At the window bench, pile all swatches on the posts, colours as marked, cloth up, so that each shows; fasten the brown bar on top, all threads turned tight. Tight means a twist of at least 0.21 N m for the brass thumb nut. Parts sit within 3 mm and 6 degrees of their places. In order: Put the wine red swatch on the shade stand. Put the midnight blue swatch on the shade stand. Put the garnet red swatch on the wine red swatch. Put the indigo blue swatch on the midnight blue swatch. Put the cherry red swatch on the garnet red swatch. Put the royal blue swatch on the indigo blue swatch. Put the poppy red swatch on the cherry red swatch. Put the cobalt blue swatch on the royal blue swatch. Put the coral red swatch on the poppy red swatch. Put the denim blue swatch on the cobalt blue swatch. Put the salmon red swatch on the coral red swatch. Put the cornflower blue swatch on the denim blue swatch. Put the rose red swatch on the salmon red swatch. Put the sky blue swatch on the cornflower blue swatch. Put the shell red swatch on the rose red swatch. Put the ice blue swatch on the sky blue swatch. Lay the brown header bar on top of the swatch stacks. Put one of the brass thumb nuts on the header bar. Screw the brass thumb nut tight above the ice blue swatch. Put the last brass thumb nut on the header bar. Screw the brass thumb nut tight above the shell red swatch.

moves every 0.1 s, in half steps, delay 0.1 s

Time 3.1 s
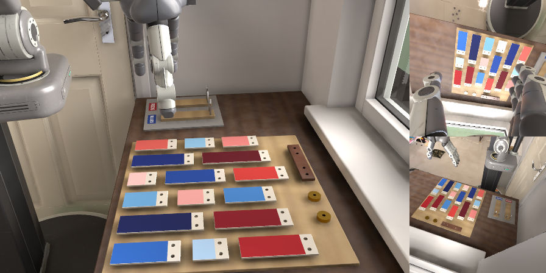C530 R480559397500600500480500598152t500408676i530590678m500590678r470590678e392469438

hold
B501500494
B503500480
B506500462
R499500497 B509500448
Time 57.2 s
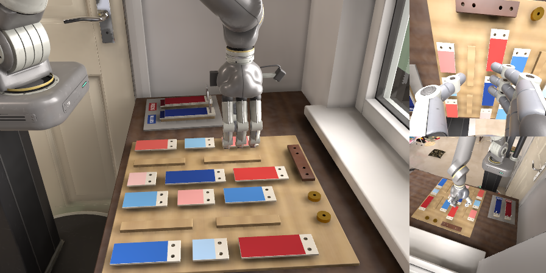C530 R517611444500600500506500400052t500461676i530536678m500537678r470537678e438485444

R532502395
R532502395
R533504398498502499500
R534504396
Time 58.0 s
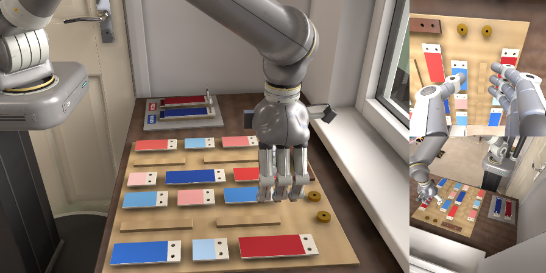C530 R532612394499600499505499400052t500461676i530536678m500537678r470537678e448503425

R530528408
R522538433
R510542467
R504540493
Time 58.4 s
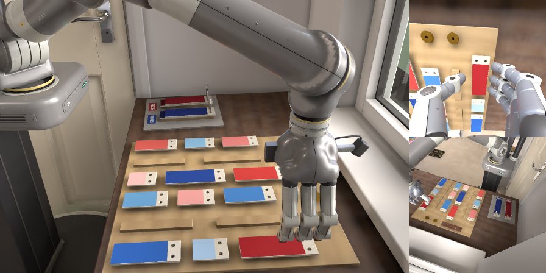C530 R538618375499600500504500400052t500461676i530536678m500537678r470537678e455519418

R502532501
R501520503
R499508502
hold
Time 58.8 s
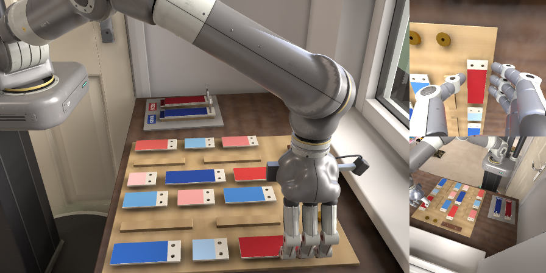C530 R539624374499600499504499400052t500461676i530536678m500537678r470537678e456523417

hold
R499510502
R497520501
R497524501
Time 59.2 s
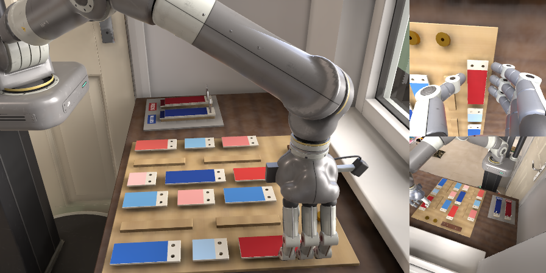C530 R539625374499600499504499400052t500461676i530536678m500537678r470537678e456523417

R500520500
R500512500
hold
Ri500501500
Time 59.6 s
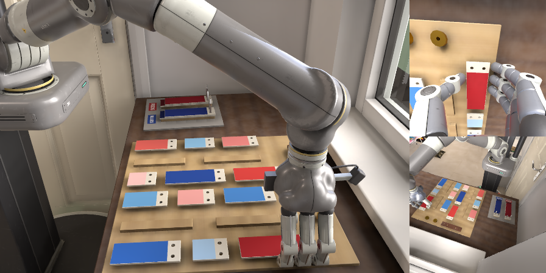C530 R538629374499600499504499400052t500461676i530536678m500537678r470537678e457524416

hold
Rt500504500i500496500m500496500r500495500
hold
Rt500501500i500499500m500499500r500499500
Rt500503500i500499500m500499500r500499500
R500502500t500505499i500498499m500498499r500498499
R500496500
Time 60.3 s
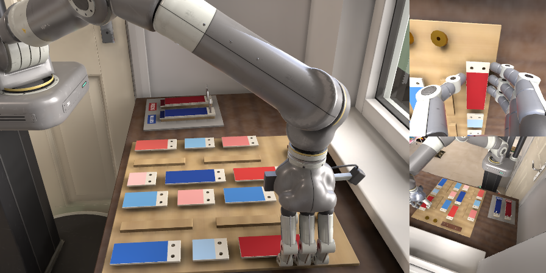C530 R538629374499600499504499400049t500462676i530534678m500534678r470534678e457524416

R500484500498500499500t500505499
R501458503m500498500r500498500e488478501
R497436510i500498500
R489426530
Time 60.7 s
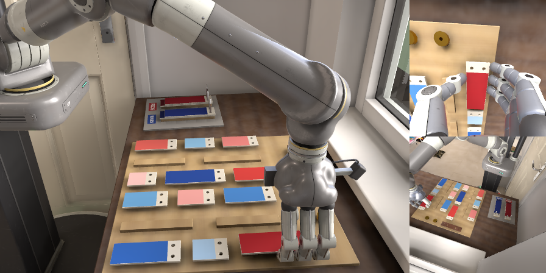C530 R539625374500600499504499400047t500463675i530533677m500533678r470533678e455522416

R484428559
R476450584
R472478598
R471494604
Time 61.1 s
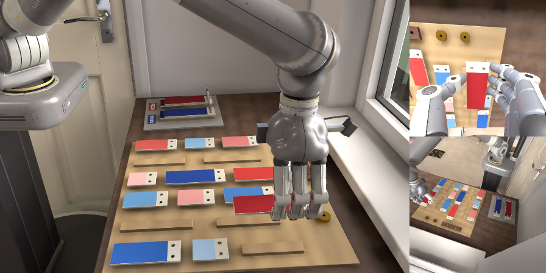C530 R535611386500600498504498400047t500463676i530533678m500533678r470533678e450507423

R472498605502498501500
R471500604e478458536
R471500604e479462534
R471498604
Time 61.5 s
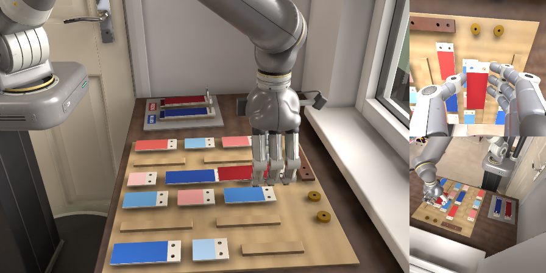C530 R529610409501600498505498400047t500463676i530533678m500533678r470533678e444495432

R471498604501498503500
R470500606
R471500604
R472498602
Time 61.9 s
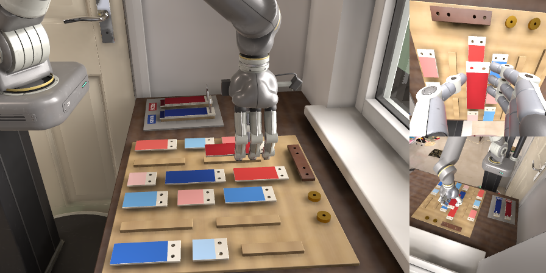C530 R522610432500600498505498400047t500463676i530533678m500533678r470533678e440487442

R471498604e485478535
R471500604502498501500
R471500604
R471500604
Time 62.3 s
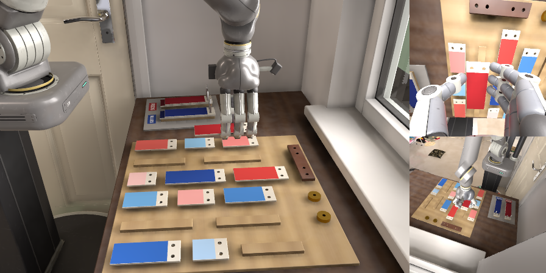C530 R516610455500600499506499400047t500463676i530533678m500533678r470533678e437482451

R471500604
R471498604
R472498605500498500500
R471500604502498501500e498496530
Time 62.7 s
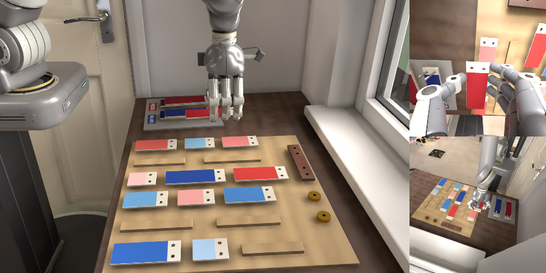C530 R510610478500600499506499400047t500463676i530533678m500533678r470533678e435479460

R471500604e499498529
R471500604e501498534
R471498604500498500500e504500538
R471498604e505502536
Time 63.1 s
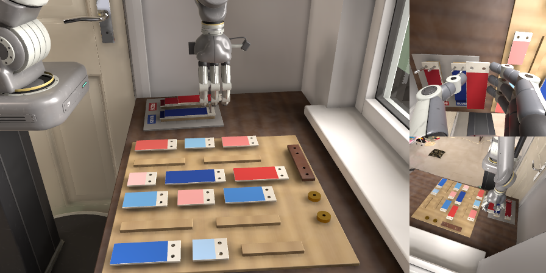C530 R503610501499600499507499400047t500463676i530533678m500533678r470533678e435478468

R472500602
R472502602
R472504596
R480512571503498499500
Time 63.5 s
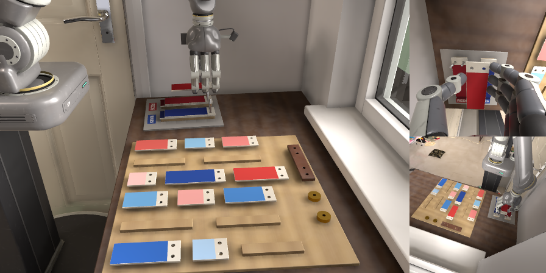C530 R497610524499600499508499400047t500463676i530533678m500533678r470533678e437479477

R489520539
R496514516
hold
hold
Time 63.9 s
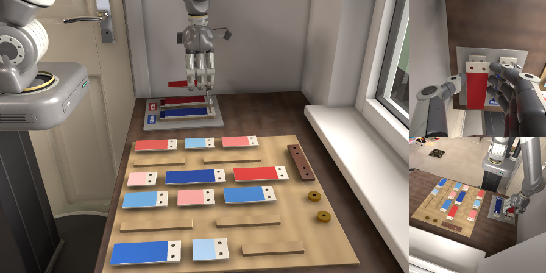C530 R494613535500600499508499400047t500463676i530533678m500533678r470533678e439481482

hold
hold
hold
R498510499501500498500
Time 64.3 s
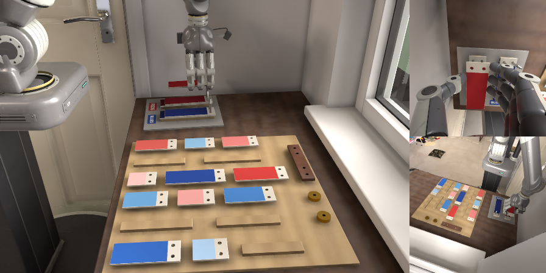C530 R494613535500600500508500400047t500463676i530533678m500533678r470533678e439481482

R498518499500500496500
R498514499
hold
R500500500
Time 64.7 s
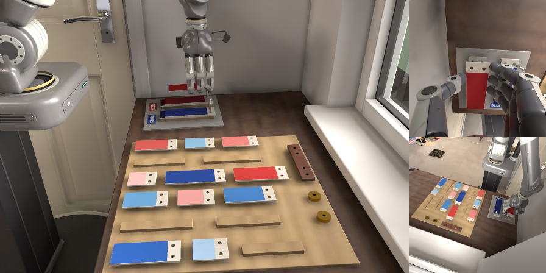C530 R494616535502600500508500400047t500463676i530533678m500533678r470533678e440482482

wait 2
R500502500
R500512500
R500520500
R500516500
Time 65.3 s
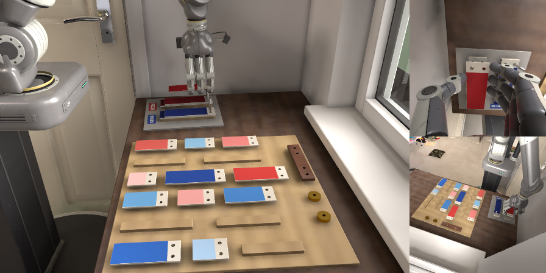C530 R494616535502600500508500400047t500463676i530533678m500533678r470533678e440482483

R498506499
hold
R501500498
R502500501
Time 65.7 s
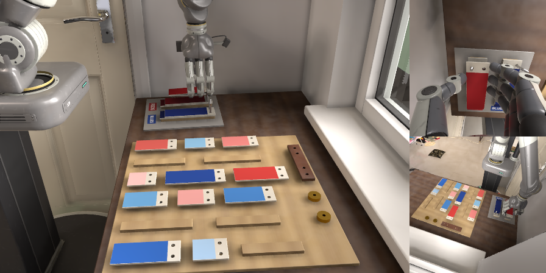C530 R494619535502600500508500400047t500463676i530533678m500533678r470533678e441483483

R502504501
R500518500
R498532499
R500534500e521516502
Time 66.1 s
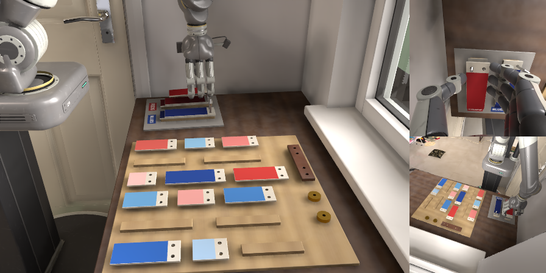C530 R494620535502600500508500400047t500463676i530533678m500533678r470533678e443484484

R498528499
R500514500
R500504500
hold
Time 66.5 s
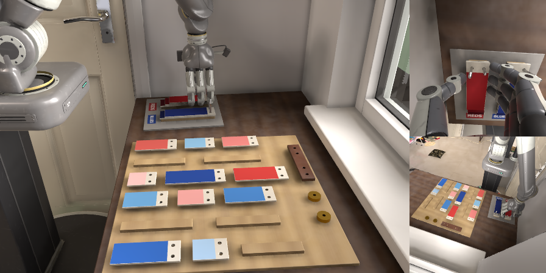C530 R494627535502600500508500400047t500463675i530533678m500533678r470533678e446487484

hold
Rt500502500i500499500m500499500r500499500
Rt500501500i500499500m500499500r500500501
Rt500498500i500502500m500502500r500502500
Rt500498500r500502500
Ri500502500m500502500
hold
R500488500i500501500m500502500r500502500
R500468500i500501500
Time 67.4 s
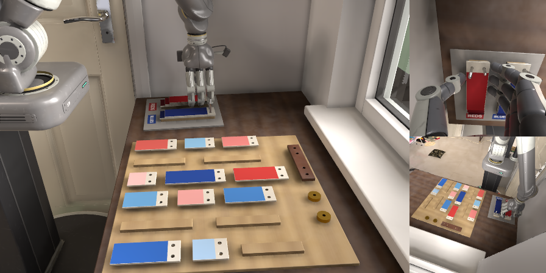C530 R494627535502600500508500400051t500461676i530536678m500535678r470535678e446487484

R500444496
R501420489
R502426465
R504456428
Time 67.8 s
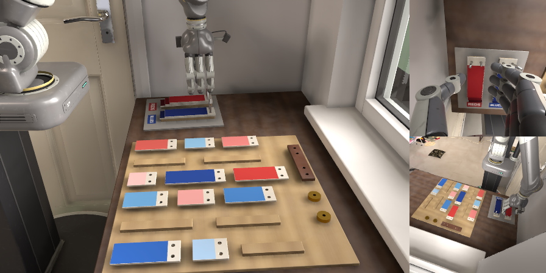C530 R494615534502600500508500400052t500461676i530536678m500537678r470537678e439481482

R504488402499502502500
R506500394e479486456
R506504394499502502500
R504504393
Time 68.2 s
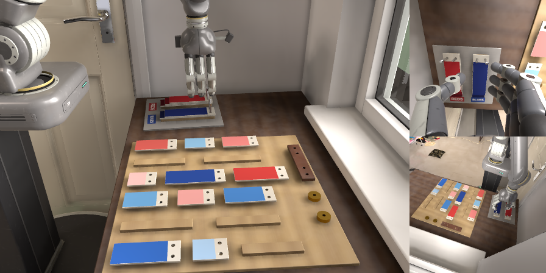C530 R495610512502600500507500400052t500461676i530536678m500537678r470537678e431476473

R503504394
R505504395499502502500
R506504394
R506504394
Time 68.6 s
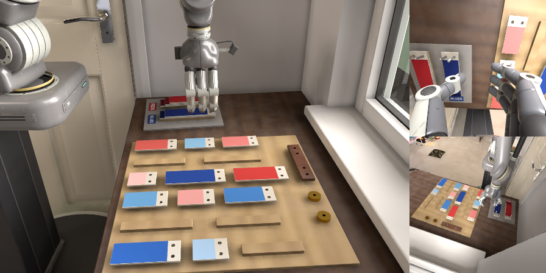C530 R496611488501600500506500400052t500461676i530536678m500537678r470537678e427474466

R504504393e491500464
R505504395497502501500e495504462
R505504395
R505504395
